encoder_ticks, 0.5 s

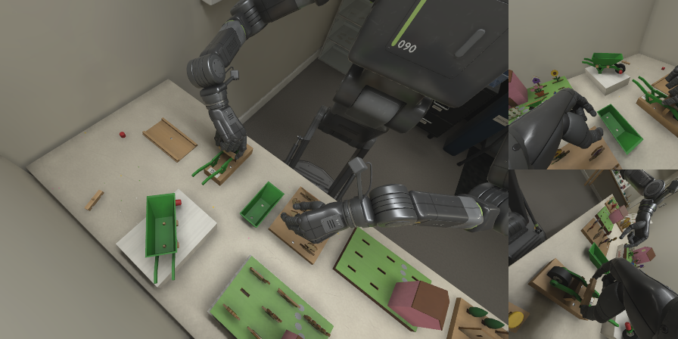R joints -17 47 8 113 79 -71 -80, 314 -321 874, 25 -3 -97, 14 99 0, 36, tips 15 12 124, 15 82 125, 6 45 62, -10 42 56, -22 41 51. L joints 34 21 -58 100 42 -52 47, 405 -80 910, -23 -51 -83, -91 41 0, 13, tips 15 -27 124, 16 -67 126, 6 -43 75, -10 -40 66, -21 -39 60. Torso joints 394. Base. Camera 649 -136 1457, -47 -13 -87, -48 87 13
1857,2581,2138,3332,2948,1245,1140,36,15,12,124,15,82,125,6,45,62,-10,42,56,-22,41,51,2440,2290,1384,3191,2521,1456,2577,13,15,-27,124,16,-67,126,6,-43,75,-10,-40,66,-21,-39,60,394,0,0,2048

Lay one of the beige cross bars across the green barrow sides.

1856,2571,2128,3319,2941,1257,1123,21,16,24,124,16,71,124,6,45,62,-11,42,56,-21,41,52,2440,2290,1384,3191,2521,1456,2577,13,15,-26,124,16,-67,126,6,-43,75,-10,-40,65,-21,-39,60,394,0,0,2048
